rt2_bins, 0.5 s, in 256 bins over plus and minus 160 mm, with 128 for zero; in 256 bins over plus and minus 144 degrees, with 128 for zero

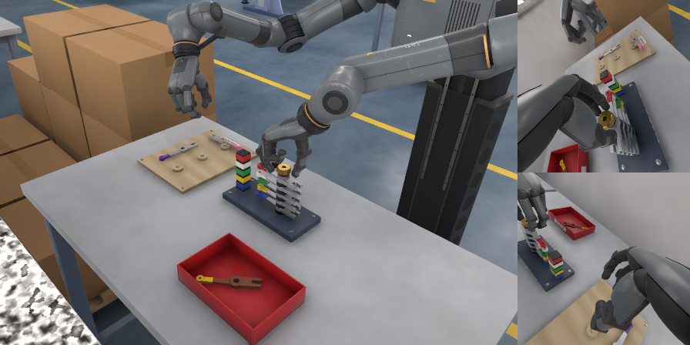R 637 -275 162, -22 24 -94, 86 50 -7, 22, tips 17 20 107, 26 73 109, 6 44 75, -13 40 67. L 605 -3 133, 1 0 -100, -36 93 0, 35, tips 17 -21 123, 26 -72 124, 6 -73 124, -13 -40 65. Base. Camera 1130 561 619, -53 -65 -55, -78 62 2

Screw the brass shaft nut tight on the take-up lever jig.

0 128 128 128 128 128 128 197 128 128 128 128 128 128 128 128 128 128 128 128 127 128 128 128 128 154 163 128 128 128 128 128 128 128 128 128 128 128 128 128 128 128
